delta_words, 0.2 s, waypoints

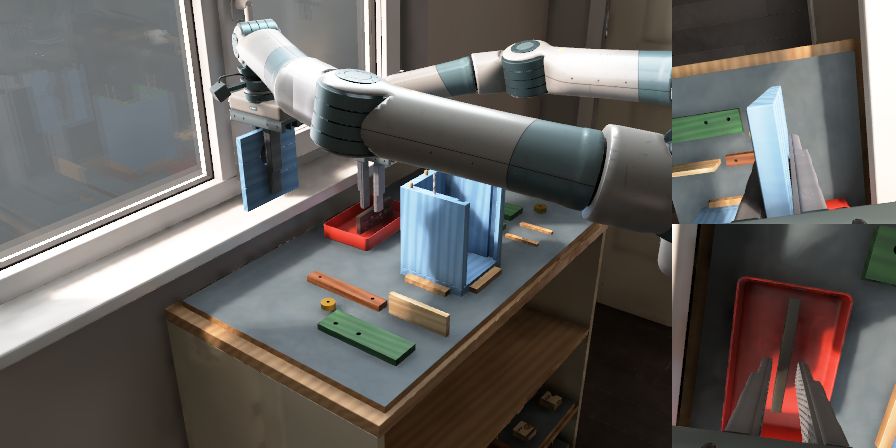R 53 739 1543, 0 100 0, 80 0 -61, 27. L -141 535 1215, 0 100 0, -76 0 65, 11. Base. Camera 816, -2 45 89, 100 4 0

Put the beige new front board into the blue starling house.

R right 3 up 67 near 13 ccw 8 L right 0 tipaway 0 close 11
